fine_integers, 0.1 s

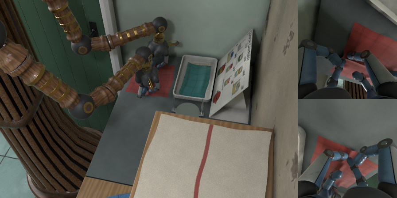R 520 182 827, 1 11 -99, -93 37 3, 5, tips 0 -11 173, 34 0 132, -3 14 178, -34 0 132. L 539 377 829, -11 -3 -99, 91 -41 -9, 14, tips 0 14 176, 34 0 132, 0 -20 182, -34 0 132. Base. Camera 760 -1027 2155, -13 65 -75, 99 13 -6
51977,18183,82685,-17181,25417,1306,519,0,-1087,17323,3394,18,13186,-308,1391,17767,-3418,-15,13246,53850,37700,82933,-26074,-16807,1612,1447,0,1365,17640,3427,-7,13183,1,-2042,18155,-3418,-2,13177,0,0,0

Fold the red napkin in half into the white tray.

52021,18200,82626,-17186,25424,1308,1609,0,-1326,17560,3403,21,13177,792,2291,17967,-3426,-15,13237,54106,37578,82333,-26231,-16841,1520,234,0,1510,17673,3438,-6,13175,101,-678,17452,-3460,-3,13246,9,-4,-4
